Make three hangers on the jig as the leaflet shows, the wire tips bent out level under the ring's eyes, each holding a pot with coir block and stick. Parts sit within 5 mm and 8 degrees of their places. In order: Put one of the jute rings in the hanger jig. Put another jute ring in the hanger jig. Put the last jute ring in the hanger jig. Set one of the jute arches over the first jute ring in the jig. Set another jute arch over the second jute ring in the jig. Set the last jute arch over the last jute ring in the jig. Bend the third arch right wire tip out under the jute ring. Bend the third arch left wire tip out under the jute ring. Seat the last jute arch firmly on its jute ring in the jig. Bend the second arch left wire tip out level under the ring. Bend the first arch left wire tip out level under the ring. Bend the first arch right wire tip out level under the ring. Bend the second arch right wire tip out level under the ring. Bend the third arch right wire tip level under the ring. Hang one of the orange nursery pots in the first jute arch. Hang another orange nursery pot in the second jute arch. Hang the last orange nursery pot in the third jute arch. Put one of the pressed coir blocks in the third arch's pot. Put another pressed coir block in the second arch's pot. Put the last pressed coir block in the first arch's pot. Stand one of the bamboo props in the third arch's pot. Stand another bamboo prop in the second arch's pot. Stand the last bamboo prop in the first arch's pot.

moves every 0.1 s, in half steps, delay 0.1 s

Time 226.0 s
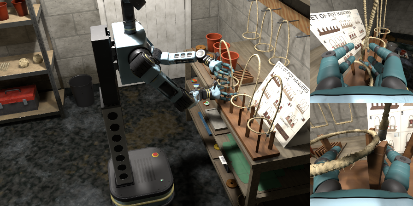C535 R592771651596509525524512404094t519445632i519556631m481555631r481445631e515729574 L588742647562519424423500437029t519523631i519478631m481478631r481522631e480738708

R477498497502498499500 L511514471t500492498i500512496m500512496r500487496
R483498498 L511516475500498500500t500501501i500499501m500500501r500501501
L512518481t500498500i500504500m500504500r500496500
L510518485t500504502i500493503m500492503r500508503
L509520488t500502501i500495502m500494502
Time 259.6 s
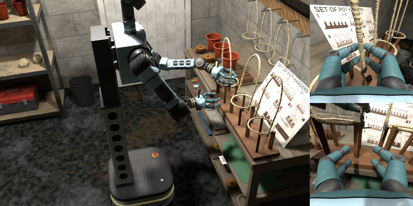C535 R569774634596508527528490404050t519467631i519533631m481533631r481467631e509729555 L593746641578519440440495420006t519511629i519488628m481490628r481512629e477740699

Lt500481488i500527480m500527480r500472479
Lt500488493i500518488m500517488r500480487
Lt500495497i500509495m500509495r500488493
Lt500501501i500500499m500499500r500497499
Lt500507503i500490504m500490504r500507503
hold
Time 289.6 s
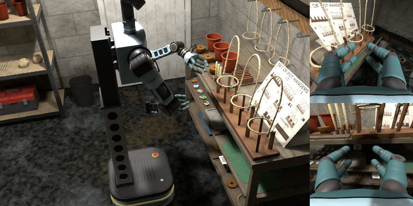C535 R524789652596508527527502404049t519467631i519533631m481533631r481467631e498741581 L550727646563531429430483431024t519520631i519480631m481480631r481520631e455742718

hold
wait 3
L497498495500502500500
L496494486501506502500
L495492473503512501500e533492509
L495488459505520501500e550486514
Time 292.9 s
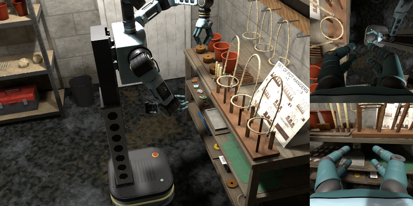C535 R524789652596509527527500404049t519467631i519533631m481533631r481467631e498741581 L551697667491596472406483472024t519520631i519480631m481480631r481520631e499655733

hold
hold
R499492498 L497492499
R499478498e503480498 L497478499e501480497
R499460498e505462497 L499460498e501462497
R499444498e505448497 L498444497e502450496
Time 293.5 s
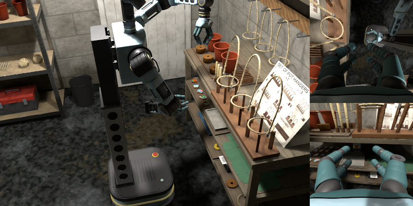C535 R524788652596509527527500404049t519467631i519533631m481533631r481467631e499740581 L551696668491596473406483472024t519520631i519480631m481480631r481520631e499654733

R497438499e505444497 L496438498e502446496
R497440499e503444498 L496440498e502446496
R498450501e498446501 L497450499e502448499
R500468500e495458503 L499468498e503460501
Le503478501
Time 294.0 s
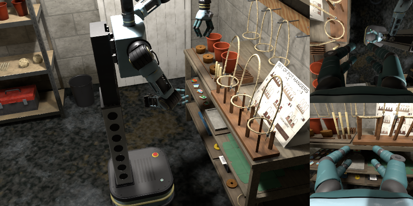C535 R524777652596509527527500404049t519467631i519533631m481533631r481467631e499729581 L551684667491596473406484472024t519520631i519480631m481480631r481520631e499643732

R499494498
hold
hold
hold
B505503497
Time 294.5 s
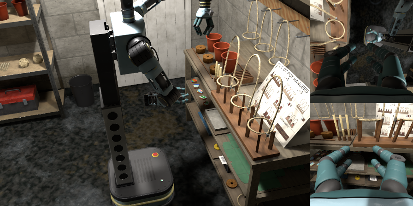C535 R524775652596509527527500404049t519467631i519533631m481533631r481467631e498726581 L551682667491596473406483472024t519520631i519480631m481480631r481520631e499640732

B516510490
L501500502 B529518482
B540525476
B546528472
B548529471
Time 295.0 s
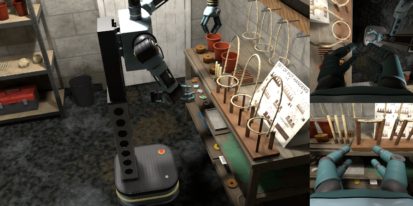C535 R540775659598509520520500402049t519467631i519533631m481533631r481467631e509726590 L568682672490596473404484479024t519520631i519480631m481480631r481520631e521640741

B546528472
L491496493502500499500 B540524476
B530518482
B518511489
hold
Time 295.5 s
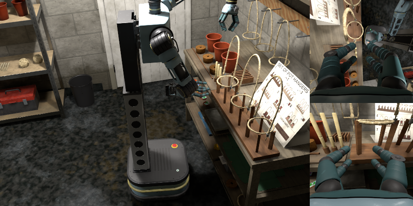C535 R559775666599509512512499401049t519467631i519533631m481533631r481467631e522726599 L588683677487596474402483486024t519520631i519480631m481480631r481520631e544640748

hold
hold
hold
hold
L505502501
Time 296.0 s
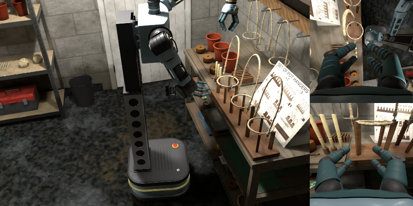C535 R558774665599508512512500401049t519467631i519533631m481533631r481467631e522726599 L587682676488596475402484486024t519520631i519480631m481480631r481520631e546640749

hold
hold
hold
hold
hold
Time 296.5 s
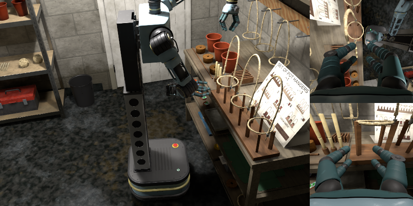C535 R558775665599509512512500401049t519467631i519533631m481533631r481467631e523726599 L588682676488596475402484486024t519520631i519480631m481480631r481520631e546640749

L512502488
L525504476
L536506467
L539508463
L539508463
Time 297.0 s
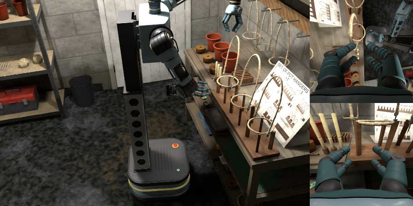C535 R558775665599509512512500401049t519467631i519533631m481533631r481467631e523726599 L592683673487596475402483486024t519520631i519480631m481480631r481520631e549640745

L536510467501500497500
L526512473
L514516480
L505520485
L499522491t500495500i500506500m500506500r500494500
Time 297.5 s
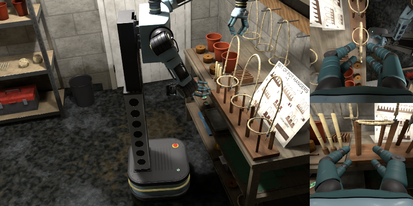C535 R559775665599509512512500401049t519467631i519533631m481533631r481467631e523726599 L599686667488596475402484486024t519520631i519480631m481480631r481520631e552642736

L498522492
L496522493t500495500i500506500m500506500r500494500
L495516496t500495500i500506500m500506500r500494500
Lt500495500i500506500m500506500r500494500
Lt500495500i500506500m500506500r500494500
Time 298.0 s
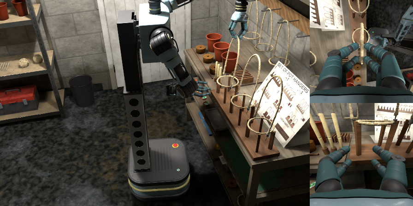C535 R559775665599509512512500401049t519467631i519533631m481533631r481467631e523726599 L599690666488596475402484486007t519512631i519488631m481489632r481511631e553644736

Lt500495500i500506499m500501499r500499499
Lt500499499i500503498m500504498r500496498
Lt500498498i500506497m500507497r500493497
hold
Li500505498m500506498r500494498
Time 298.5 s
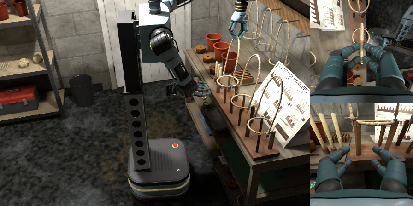C535 R559775665599509512512500401049t519467631i519533631m481533631r481467631e523726599 L599690666488596475402484486004t519510630i519491631m481490631r481510631e553644736

L494496494502500499500m500505498
L487492487505500497500
L483488480508500493500
L481486476509498492500e498476480
L480484474509498492500
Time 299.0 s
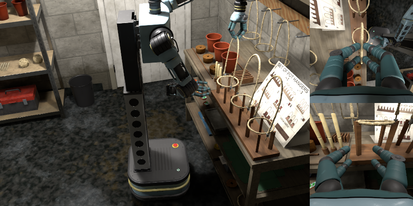C535 R559775665599509512512500401049t519467631i519533631m481533631r481467631e523726599 L597689664491597478402487486003t519510630i519491631m481491631r481510631e553642734

L479482473510500494500
L480482474510500494500
L480480474510500494500
L480482474508500493500
L481480472508500493500
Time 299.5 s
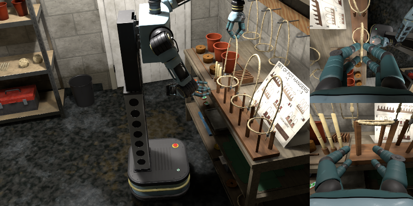C535 R559775665599509512512500401049t519467631i519533631m481533631r481467631e523726599 L594686659495599485401492485003t519510630i519491631m481491631r481510631e552638730

L481482472509500495500
L483482471510500494500
L485482471511500496500
L487482470511500496500
L488484472510502497500
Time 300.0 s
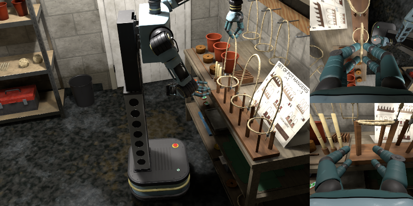C535 R559775665599509512512500401049t519467631i519533631m481533631r481467631e523726599 L591682653499600492401497484003t519510630i519491631m481491631r481509631e552635724

L490486476507502496500
L493488481505504497500
L497492490503506498500
L500496496502508499500
L500498500500508500500
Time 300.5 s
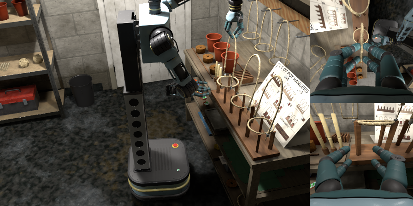C535 R558775665599509512512500401049t519467631i519533631m481533631r481467631e523726599 L590680649500600496401500487003t519510630i519491631m481491631r481509631e551633717

L500500500500508500500
L500500500500508500500
hold
L497498499500504500500
hold
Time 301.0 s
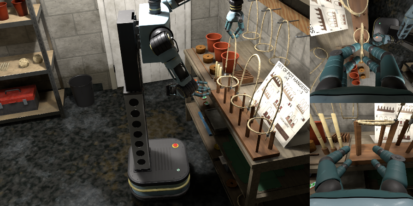C535 R559775665599509512512500401049t519467631i519533631m481533631r481467631e523726599 L590680649500600497400500492003t519510630i519491631m481491631r481509631e552634717

hold
hold
L497500506497500499500
L495502512
L496502516495500499500e499498526
L497502518493500500500e498498529
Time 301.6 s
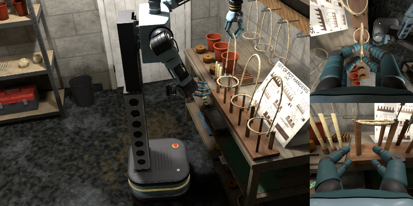C535 R559775665599509512512500401049t519467631i519533631m481533631r481467631e523726599 L590680651500600495400500493003t519510630i519491631m481491631r481509631e552634719

L497504518493500500500
L496504521493500500500
L496506521493500500500
L496506521493500500500
L496508521493500500500
